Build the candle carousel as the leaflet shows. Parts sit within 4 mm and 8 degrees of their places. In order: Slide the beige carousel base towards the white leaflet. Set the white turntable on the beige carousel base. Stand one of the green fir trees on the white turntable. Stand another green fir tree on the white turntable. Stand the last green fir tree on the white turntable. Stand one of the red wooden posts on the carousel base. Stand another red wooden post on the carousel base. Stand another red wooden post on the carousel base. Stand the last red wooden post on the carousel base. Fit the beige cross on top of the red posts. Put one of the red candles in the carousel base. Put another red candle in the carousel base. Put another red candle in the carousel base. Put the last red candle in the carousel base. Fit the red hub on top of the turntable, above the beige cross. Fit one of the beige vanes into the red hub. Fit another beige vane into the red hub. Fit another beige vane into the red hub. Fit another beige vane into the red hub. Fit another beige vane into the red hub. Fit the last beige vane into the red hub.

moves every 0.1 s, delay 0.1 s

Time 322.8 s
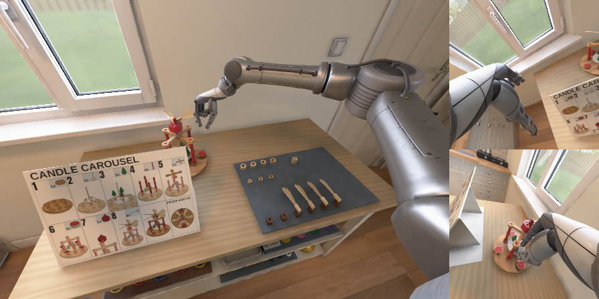C541 R483590387486597480406493532004t516536634i517565635m507547579r489544571e584537341 L366540307501600500543500410104t509510633i525388635m506387635r489387631e363510197

R545516470499490500500e537511487
R545516470499490500500e537510484
R545517470499490500500e535511483
R544517470498490500500e532509482
R544517470498490499500
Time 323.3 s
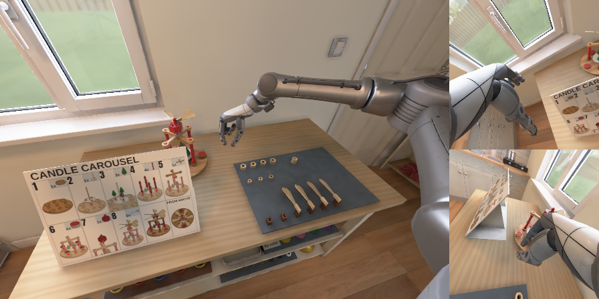C541 R507600371490597477401493515004t516536634i517565635m507547580r489544571e606542332 L366540307501600500543500410104t509510633i525388635m506387635r489387631e362510197

R544518470499490499500
R544517470499491500500
R544518470499491500500
R544519471499491499500
R544519471499492499500e522500478
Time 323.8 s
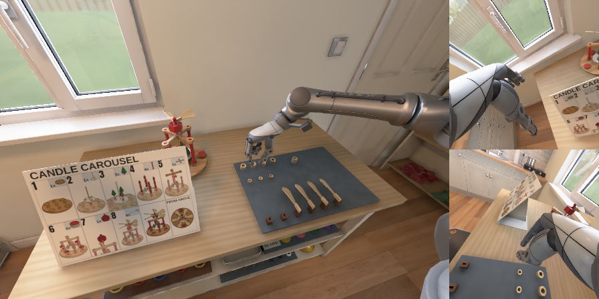C541 R530609356495597476400494498004t516536634i517565635m507547580r489544571e623544320 L366540307501600500543500410104t509510633i525388635m506387635r489387631e362510197

R543519471499492499500
R543519470499491499500
R543521472499491500500
R542523474499492500500
R538525478499493499500
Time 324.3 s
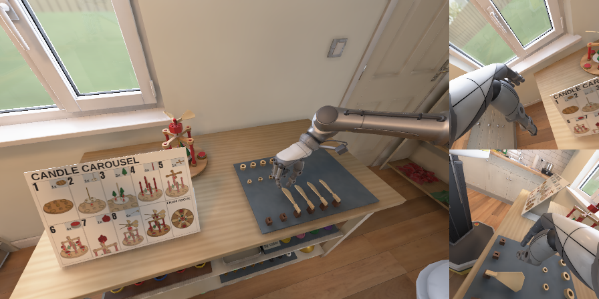C541 R554621341499597475402494483004t516536634i517565635m507547580r489544571e636545306 L366541307501600500543500410104t509510633i525388635m506387635r489387631e362510197

R531526484499494499500
R521522489499495499500
R511515494
R504508497
hold
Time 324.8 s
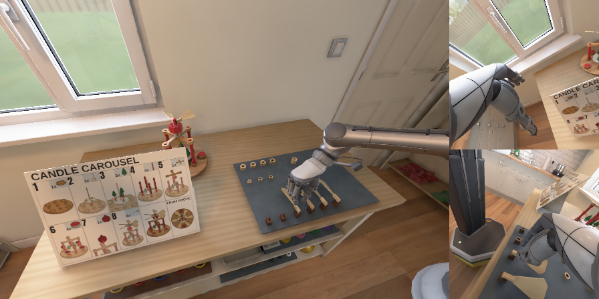C541 R566632335502596473403495475004t516536634i517565635m507547580r489544571e640548299 L366541307501600500543500410104t509510633i525388635m506387635r489387631e362510197

hold
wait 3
R499499499
hold
hold
hold
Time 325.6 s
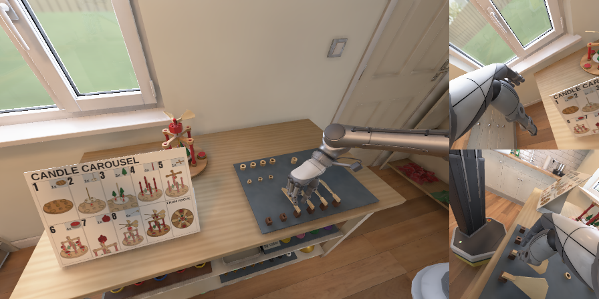C541 R566632335502596473403495475004t516536634i517565635m507547580r489544571e640548300 L366541307501600500543500410104t509510633i525388635m506387635r489387631e362510197

R500502500t500498500i500502500
R500505500
R500510499501499500500
R500513499e497505505
R500513499i499501500e497506505
R500511499e498507504
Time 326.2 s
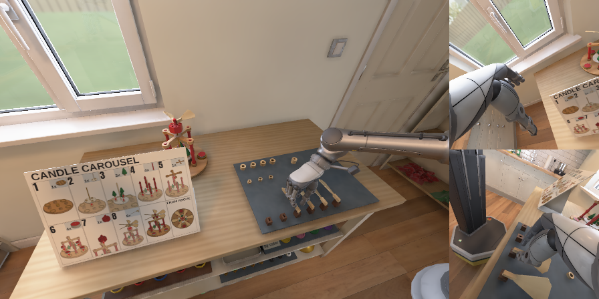C541 R566636335502597474404495474007t516534634i517567635m507547580r489544571e639550301 L366541307501600500543500410104t509510633i525388635m506387635r489387631e362510197

R500508499e498504503
R500504499
hold
hold
hold
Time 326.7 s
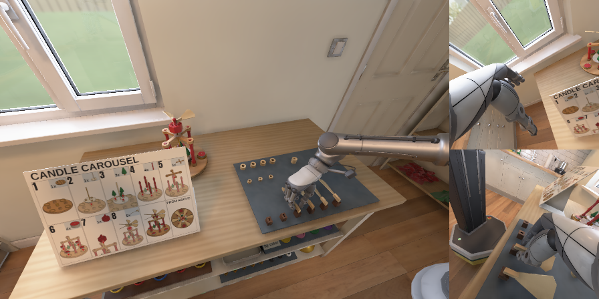C541 R566640335502597474404495474007t516535634i517567635m507547580r489544571e639551302 L366540307501600500543500410104t509510633i525388635m506387635r489387631e362510197

Rt500502500i500498500
Rt500504500i500496500
hold
Rt501503500i501496500
Rt500503500i500496500
Rt500503500i500496500
Rt500501500i500499500
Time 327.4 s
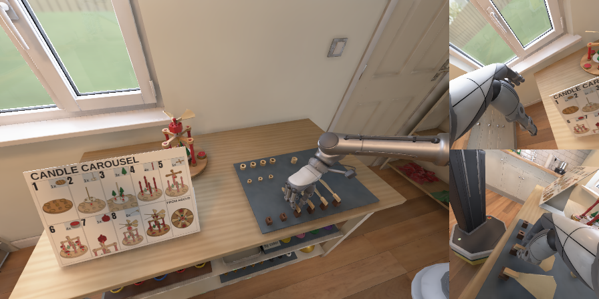C541 R566640335502597474404495474000t517539634i517562635m507547580r489544571e639551302 L366540307501600500543500410104t509510633i525388635m506387635r489387631e362510197

Rt500503499i501496499
Rt501508497i502491496m500500497r500500497
Rt501512496i502488495
R500497499t501511496m500500496r500500497
R500493499t501511496m500500497r500500497
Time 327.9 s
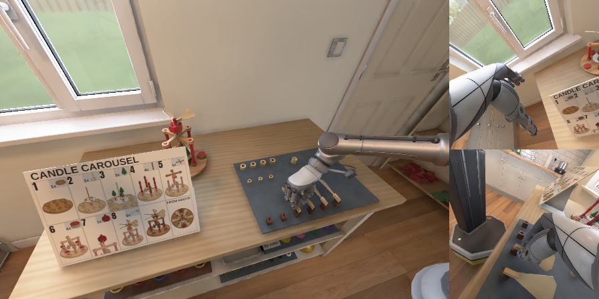C541 R566640335502597474404495474000t517540634i518560635m507547578r489544569e639551302 L366540307501600500543500410104t509510633i525388635m506387635r489387631e362510197

R500486499t501511496m500500497r500500497
R501478499t501511496m500500497r500500497
R497472501500502501500t501511496m500500497r500501497
R491469505500506501500t501511496m500500497r500501497
R483469511500512500500t501511497m500500497r500501497
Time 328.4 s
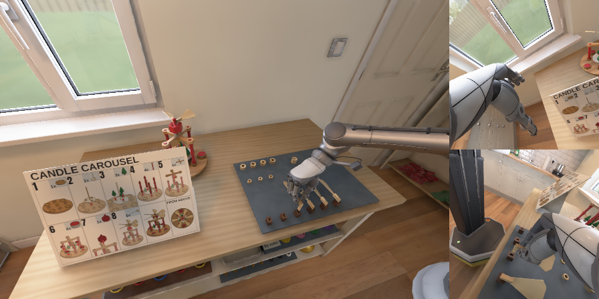C541 R565631335501597474403495475000t517541633i518560635m507548573r489544564e640547300 L366540307501600500543500410104t509510633i525388635m506387635r489387631e362510197

R472469517500518500500t501511497m500500497r500501498
R465470521500522500500t501511496m500500497
R462471523500524501500t501511496m500501497r500502499
R459473524501525501500t501511496e491491512
R458476526501525500500t501511496e487490517
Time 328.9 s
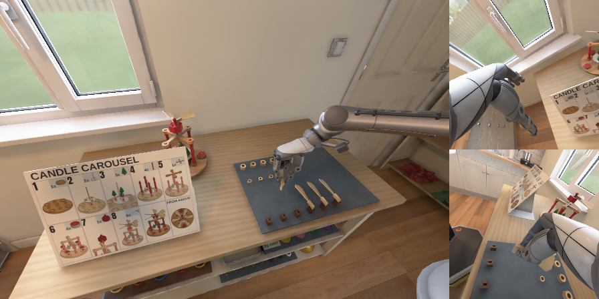C541 R547613346492597475401495513000t517541633i518560635m507548568r489547560e638541301 L366540307500600500543500410104t509510633i525388635m506387635r489387631e362510197

R457478527501524500500t501511496e484493521
R456480527501522501500t501511496e481497524
R456481528501522501500t501511496e477498527
R456481528502522501500t501511497
R456481527502521501500t501511497
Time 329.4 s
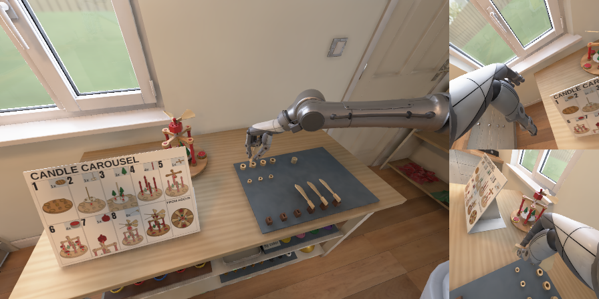C541 R523602362483597480416496554000t517541633i518560635m507549568r489547560e629538313 L366540307500600500543500410104t509510633i525388635m506387635r489387631e362510197

R455482527502521501500t501511496
R455483527502522500500t501511496
R455483527501521500500t501511496
R454484527501521500500t501511496
R453485527502521500500t501511496
